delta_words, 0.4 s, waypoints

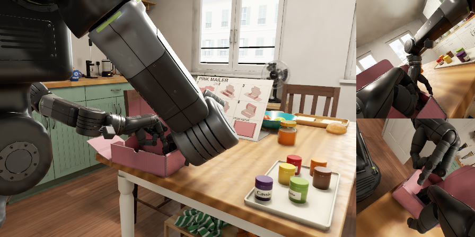R 5 323 792, 7 99 11, -91 2 42, 43, tips 15 18 124, 21 76 125, 4 76 125, -13 77 122, -27 77 109. L -42 249 750, 59 77 26, -70 64 -31, 0, tips 21 -44 80, 17 -48 125, 6 -44 75, -10 -40 66, -22 -39 60. Base. Camera 353, 0 22 97, 100 -1 0

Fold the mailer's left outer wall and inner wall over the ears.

R left 11 down 2 away 10 tipnear 3 cw 1 tipleft 2 open 52t501472500i500526500m500528500r500526500l500524495 L left 12 up 6 away 1t500500500i500500500m500500500r500500500l500500500 B500500500
